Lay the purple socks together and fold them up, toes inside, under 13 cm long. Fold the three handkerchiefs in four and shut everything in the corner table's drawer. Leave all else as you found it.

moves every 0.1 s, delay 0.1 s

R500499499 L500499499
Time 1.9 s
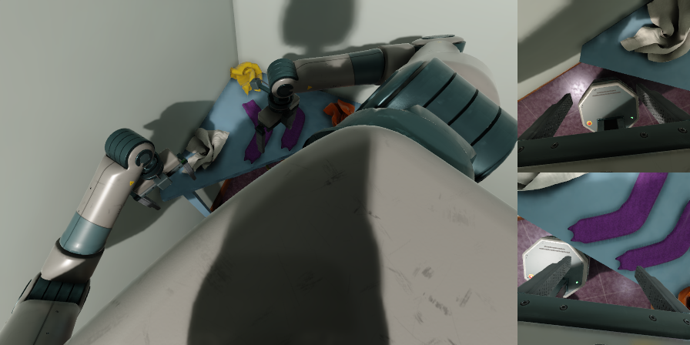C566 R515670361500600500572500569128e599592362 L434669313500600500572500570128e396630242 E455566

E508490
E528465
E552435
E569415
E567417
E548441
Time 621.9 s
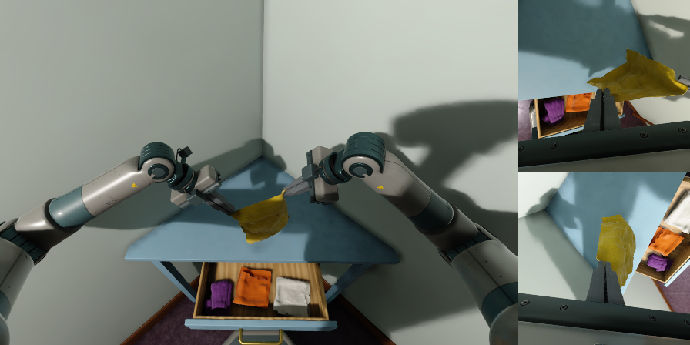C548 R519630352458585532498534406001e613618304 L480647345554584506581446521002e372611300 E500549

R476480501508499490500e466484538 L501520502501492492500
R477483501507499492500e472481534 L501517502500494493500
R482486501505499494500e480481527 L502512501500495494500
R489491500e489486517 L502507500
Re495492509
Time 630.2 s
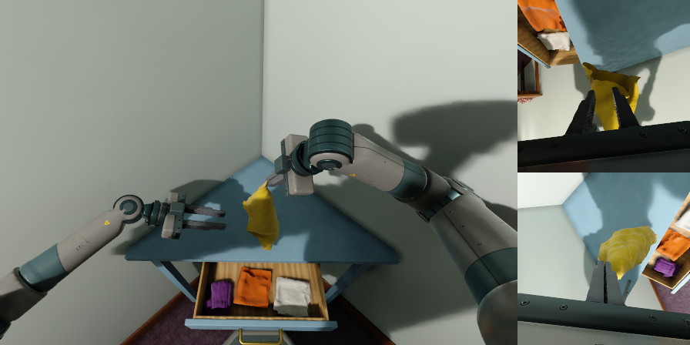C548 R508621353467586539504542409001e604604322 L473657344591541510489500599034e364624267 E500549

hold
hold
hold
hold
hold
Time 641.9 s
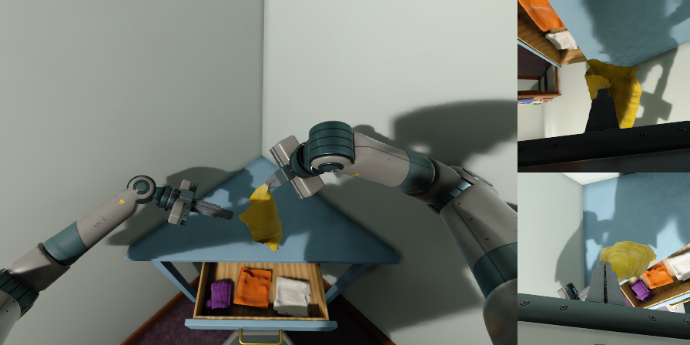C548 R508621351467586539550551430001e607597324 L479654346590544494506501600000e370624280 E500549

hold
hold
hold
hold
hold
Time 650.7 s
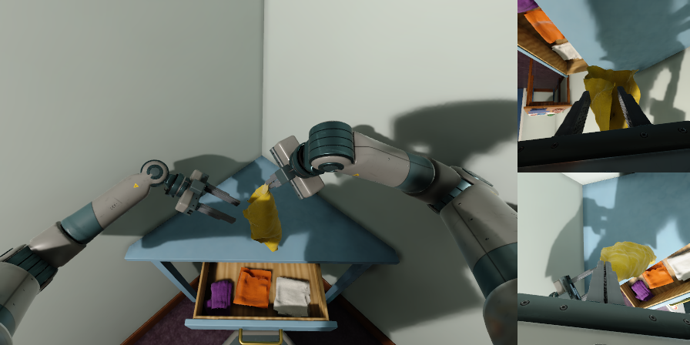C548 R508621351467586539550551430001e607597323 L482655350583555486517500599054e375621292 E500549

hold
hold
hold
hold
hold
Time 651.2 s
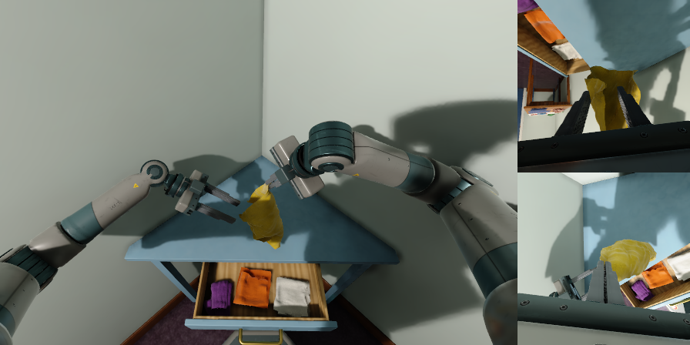C548 R508621351467586539550551430001e607597323 L482655350583554486517500599054e375621292 E500549

hold
hold
hold
hold
hold
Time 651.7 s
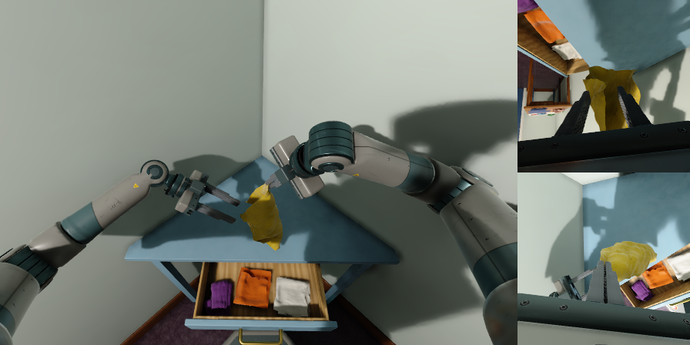C548 R508621351467586539550551430001e607597323 L482655350583554486517500599054e375621292 E500549

hold
hold
hold
hold
hold
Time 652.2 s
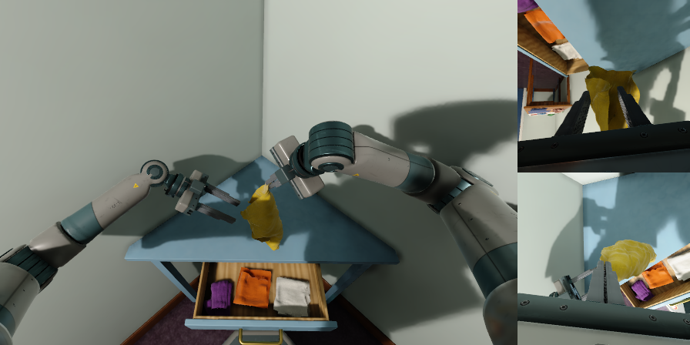C548 R508621351467586539550551430001e607597323 L482655350583554486517500599054e375621292 E500549

hold
hold
hold
hold
hold
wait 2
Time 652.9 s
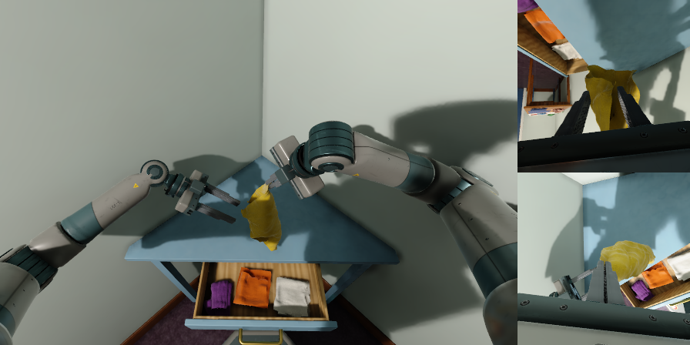C548 R508621351467586539550551430001e607597323 L482655350583554486517500599054e375621292 E500549

hold
hold
hold
hold
hold
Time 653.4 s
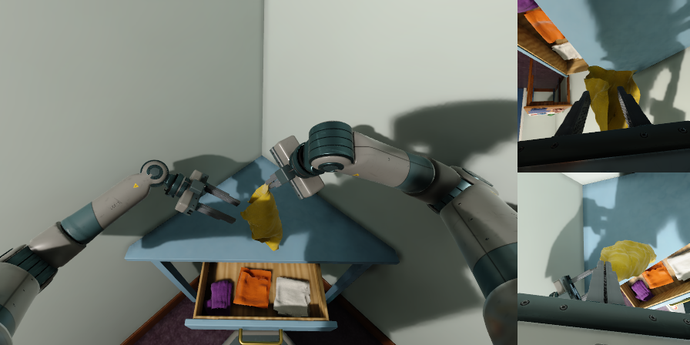C548 R508621351467586539550551430001e607597323 L482655350583554486517500599054e375621292 E500549

hold
hold
hold
hold
hold
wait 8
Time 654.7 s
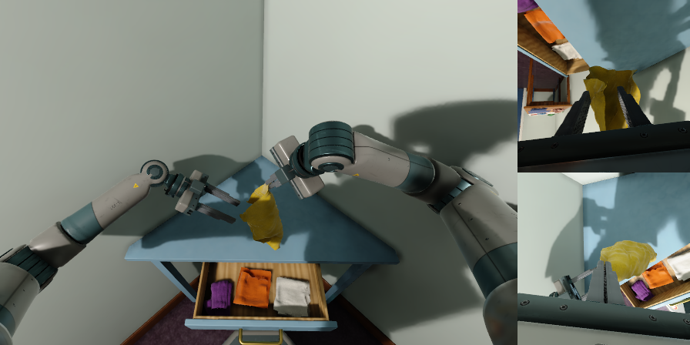C548 R508621351467586539550551430001e607597323 L482655350583554486517500599054e375621292 E500549

hold
hold
hold
hold
hold
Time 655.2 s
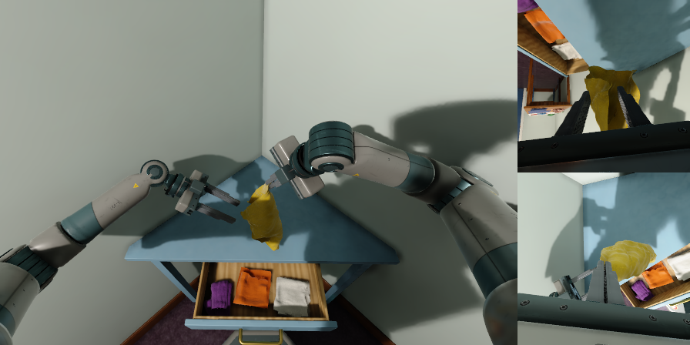C548 R508621351467586539550551430001e607597323 L482655350583554486517500599054e375621292 E500549

hold
hold
hold
hold
hold
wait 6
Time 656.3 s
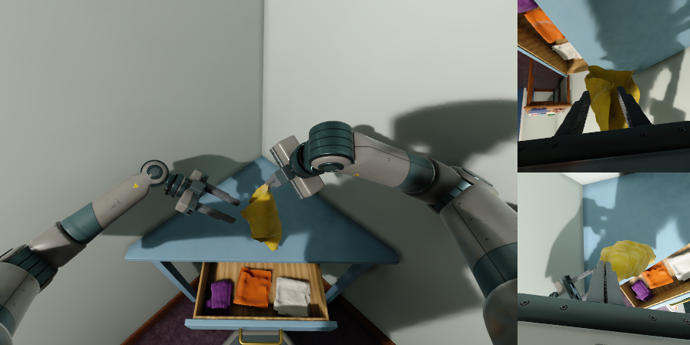C548 R508621351467586539550551430001e607597323 L482655350583554486517500599054e375621292 E500549

hold
hold
hold
hold
hold
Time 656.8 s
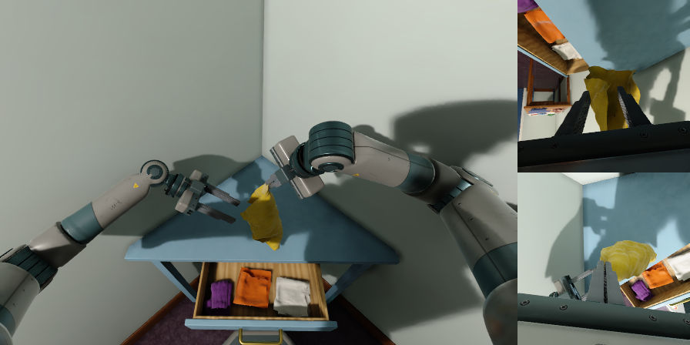C548 R508621351467586539550551430001e607597323 L482655350583554486517500599054e375621292 E500549

hold
hold
hold
hold
hold
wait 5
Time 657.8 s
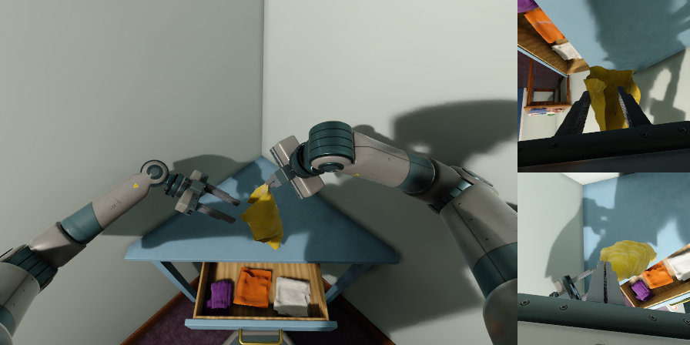C548 R508621351467586539550551430001e607597323 L482655350583554486517500599054e375621292 E500549

hold
hold
hold
hold
hold
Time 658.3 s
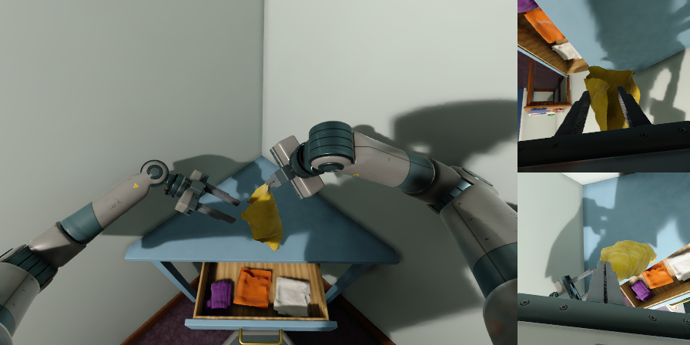C548 R508621351467586539550551430001e607597323 L482655350583554486517500599054e375621292 E500549

hold
hold
hold
hold
hold
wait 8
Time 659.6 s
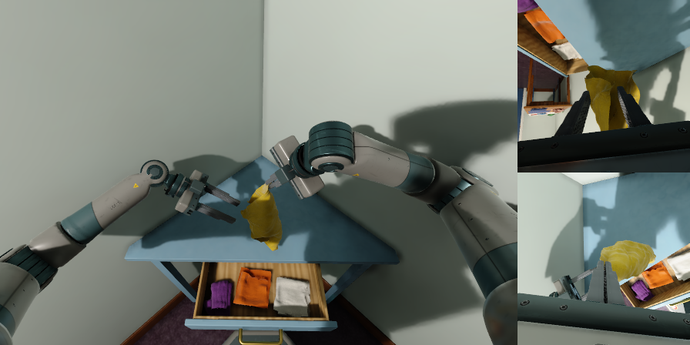C548 R508621351467586539550551430001e607597323 L482655350583554486517500599054e375621292 E500549

hold
hold
hold
hold
hold
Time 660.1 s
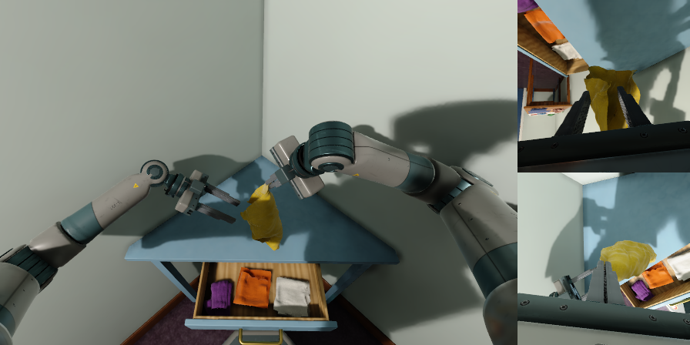C548 R508621351467586539550551430001e607597323 L482655350583554486517500599054e375621292 E500549

hold
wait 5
L502500499
L504501498
L508504497
L512506496
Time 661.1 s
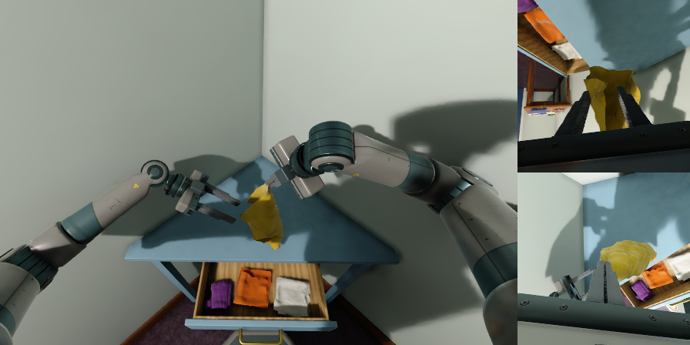C548 R508621351467586539550551430001e607597324 L483655350583554486517500599054e375621292 E500549

L515507496500501500500
L516508496
L516508496
L515508496500501500500
L513506496
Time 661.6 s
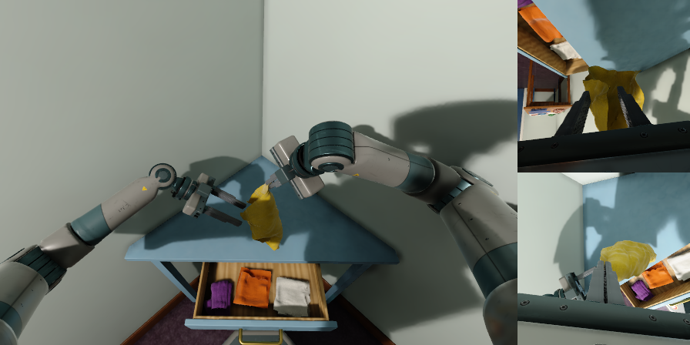C548 R508621351467586539550551430001e607597323 L488659348583554485518501598054e379624293 E500549

L510504497
hold
L503501498
hold
hold
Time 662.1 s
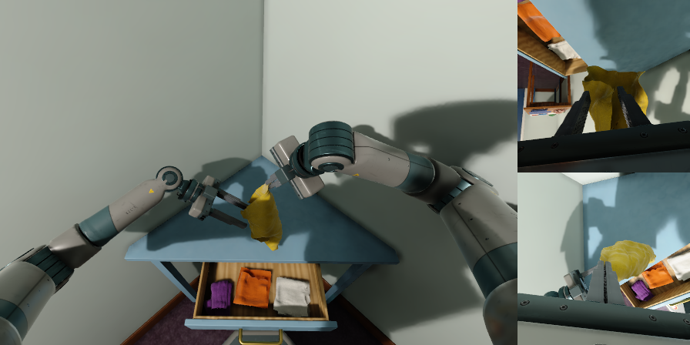C548 R508621351467586539550551430001e607597323 L491660348582554484518501598054e381625293 E500549

hold
L501499499500500500493
L501499499500500500474
L502500500
L502501500501500500490
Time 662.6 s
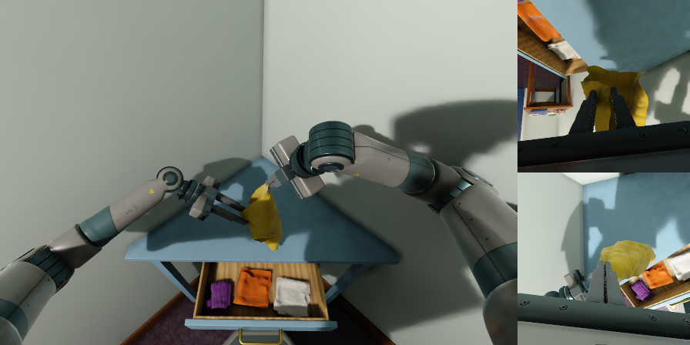C548 R508621351467586539550551430001e607597324 L491660348582554484518501598028e381625293 E500549

L503501500501500500490
L503501500500500500491
L503501500500500500491
L502501500500500500494
L501500499500500500495
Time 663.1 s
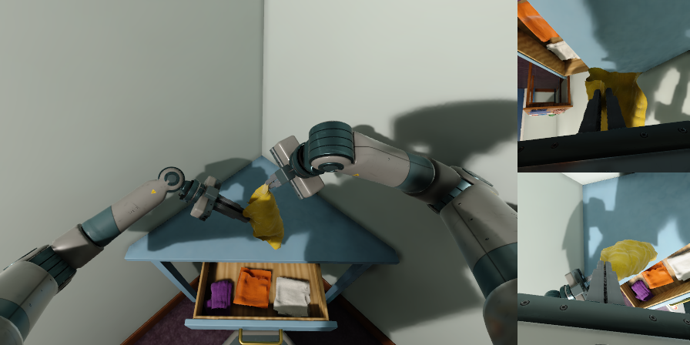C548 R508621351467586539550551430001e607597323 L492661348583554484518500598010e382626293 E500549

L501500499500500500495
hold
hold
hold
L500499499
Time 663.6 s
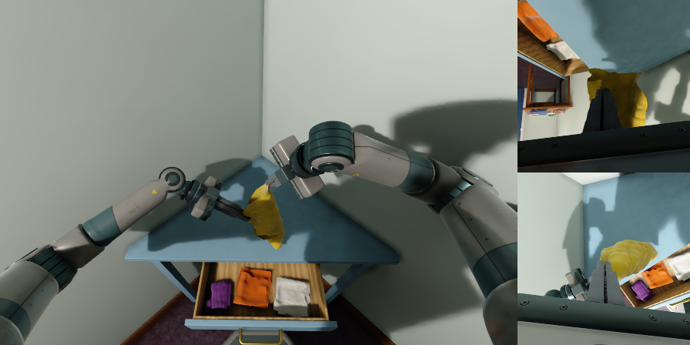C548 R508621351467586539550551430001e607597323 L493661348583554484518501598002e382626294 E500549

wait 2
Le507506498
Le513513494
L501499499e518520490
Le521522489
Le520519491
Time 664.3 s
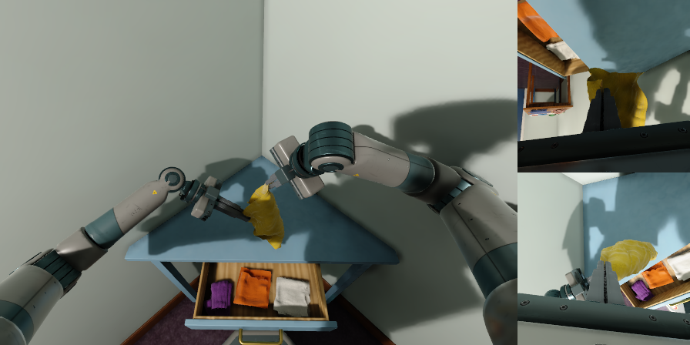C548 R508621351467586539550551430001e607597323 L492661348583554484518500598002e386630291 E500549

hold
hold
hold
hold
hold
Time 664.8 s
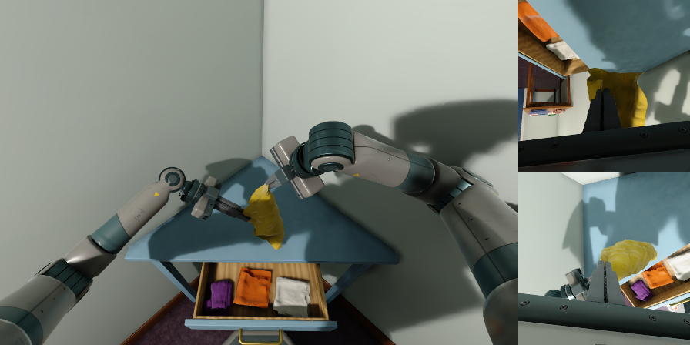C548 R508621351467586539550551430001e607597323 L492661348583554484518501598002e389633289 E500549

hold
Re498504499
Re495513496
hold
hold
hold
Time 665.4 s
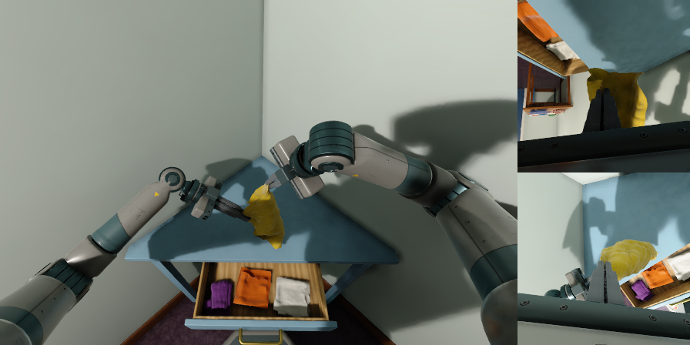C548 R508621351467586539550551430001e606600323 L493661348583554484518501598002e389633289 E500549

hold
R501500498500501500500 L498496499501500502500
R503501498499502500500 L496493499502499503500
R506502497497505501500 L491487500505498506500
R508504497496507501500 L488482500506498508500
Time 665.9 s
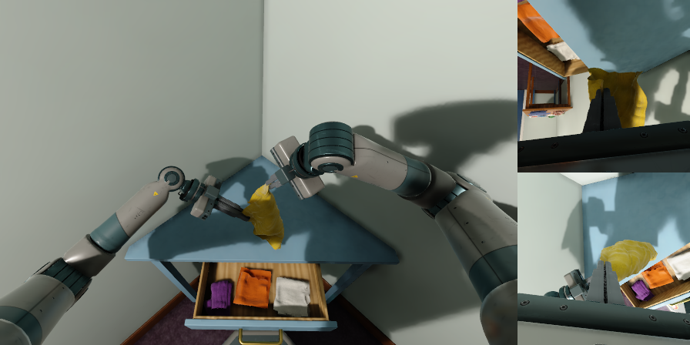C548 R509622351468586539549550429001e606601322 L491660348581557486518499598002e387632289 E500549

R511505497494509502500 L484476500508497510500
R512506497493511502500 L482472500509496512500
R514507497493512503500 L481471500510495513500
R515508496493513504500 L481470501510494514500
R515509496493512504500 L483472501510494514500
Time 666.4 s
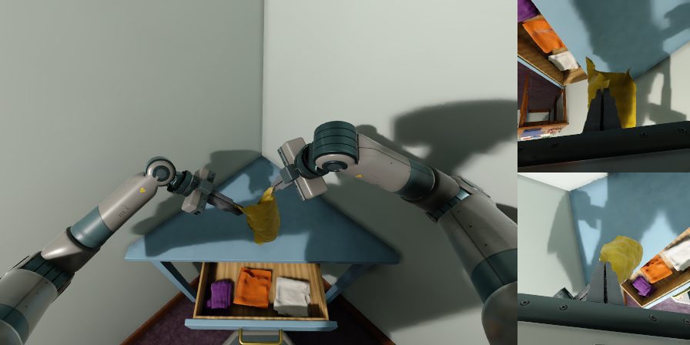C548 R513624350470589535536545418001e609603319 L485650349572570498513490599002e380625291 E500549

R514509497493512504500 L486475501509494514500
R514509498493511504500 L490478501508495513500
R514509499494512504500 L492481501508495513500
R515510499494512505500 L493483502508494513500
R515512498494512506500 L494483502508494514500
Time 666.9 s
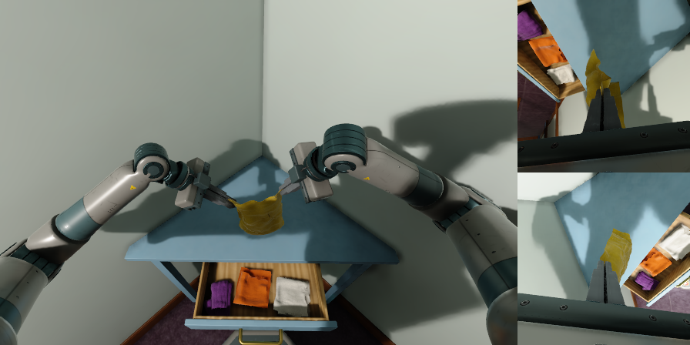C548 R519628350470590532520539410001e613606315 L480642350558581512508480598002e377619296 E500549

R516513498494512506500 L496484501507493514500
R515513498495512506500 L496485502507493514500
R514512499495511506500 L497487502506494513500
R513511499496510505500 L497489502505494511500
R510508499497508504500 L497491501504496509500
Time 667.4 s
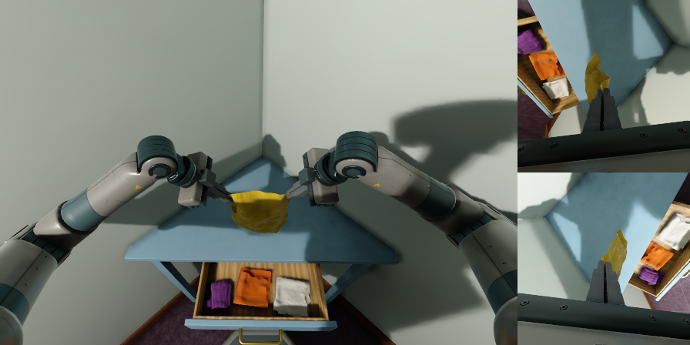C548 R524633350468590530503533406001e619610307 L478637351541588524504472596002e381616305 E500549

R507505499498506503500 L498493500503497506500
L499496500502498504500
R501501499 L499497499
R500500499
hold
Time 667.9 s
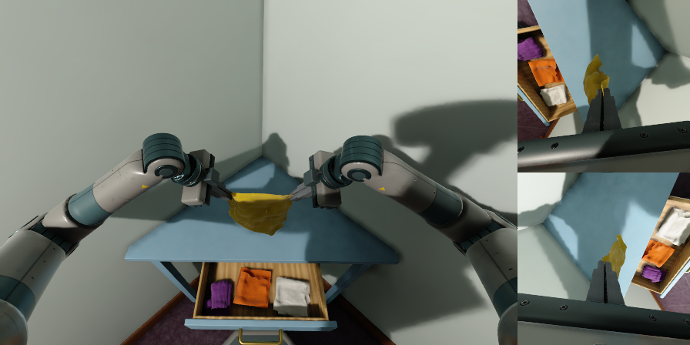C548 R526635350467589530497531405001e621611304 L478635351535590528503470595002e384615308 E500549

hold
hold
hold
hold
hold
hold
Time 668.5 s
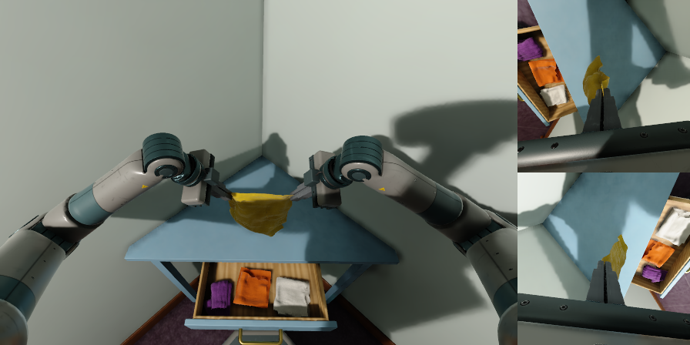C548 R526635350467589530497531405001e621611304 L478635351535590528503470595002e384615308 E500549

hold
hold
hold
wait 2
R500499496498500500500e497503500 L500500496499500500500
R500499492496500500500 L500500492497500501500
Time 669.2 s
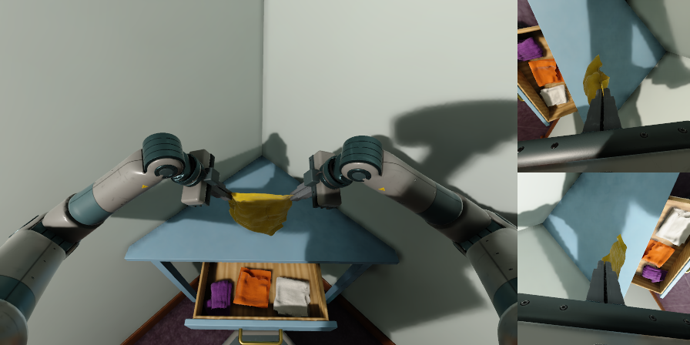C548 R526635350467589530497531405001e621611304 L478635351535590528503470595002e384615308 E500549

R500500485493500500500 L500500485494500501500
R500500479490500499500 L499500479490500501500e501494506
R500500473487500498500 L499500473487500502500e497489509
R500500469485500498500 L499500469485499502500e497486511
R500501466484500498500e499492508 L498501466484499502500e496484511
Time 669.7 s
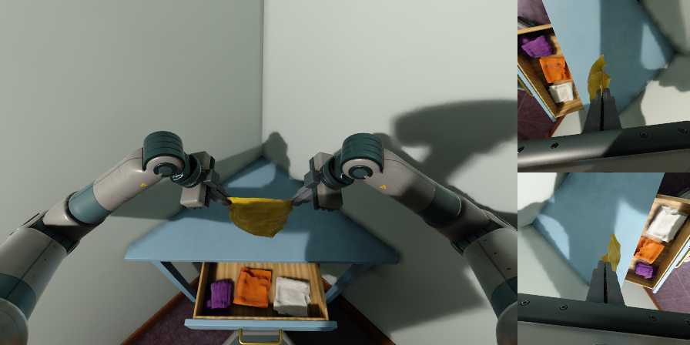C548 R526635343468592520497520402001e619611306 L478635345534592518503480598002e384612310 E500549

R500502464483501499500e504487508 L498501464483500502500e495483510
R500502464484501499500e505488506 L499501465484500502500e495486507
R500501466485500499500 L499501466485500501500e494485506
R499503467487500500500 L499503468487500501500e492486504
R499504469489500500500e504497499 L499504469489500500500e492490501
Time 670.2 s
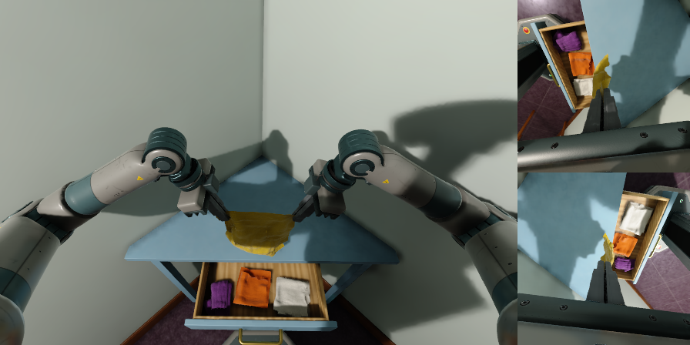C548 R526636330469595500497499400001e620608307 L477636332531595499503501600002e382606313 E500549

R499507468490500500500e508493498 L499507468490500500500
R500509468490500500500e509494497 L499509468490500500500
R500511468490500500500 L499511468491500500500
R500512469491500500500 L500512469491500500500
R499512472492500500500 L500512471492500500500
